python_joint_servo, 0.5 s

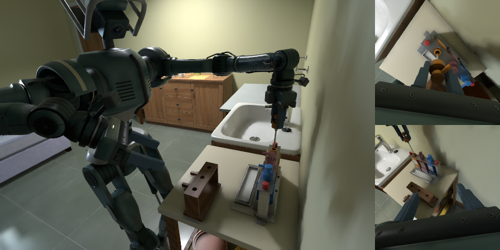R joints 60 104 -62 141 -80 29 -7, 379 -252 308, 61 54 -57, 67 -75 0, 80. L joints 88 17 -78 55 -99 98 67, 601 141 244, 0 0 -100, 50 -86 0, 32. Torso joints 446. Base. Camera 635 -543 546, -45 79 -42, 88 46 -8
right.servo_j([1.048, 1.816, -1.080, 2.454, -1.402, 0.508, -0.129])
right.gripper.move(0.080)
left.servo_j([1.530, 0.302, -1.357, 0.957, -1.721, 1.716, 1.167])
left.gripper.move(0.032)
torso.move(0.446)
base.move(0.000, 0.000, 0.000)

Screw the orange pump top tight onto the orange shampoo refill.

left.servo_j([1.498, 0.312, -1.366, 0.975, -1.735, 1.677, 1.182])
left.gripper.move(0.024)
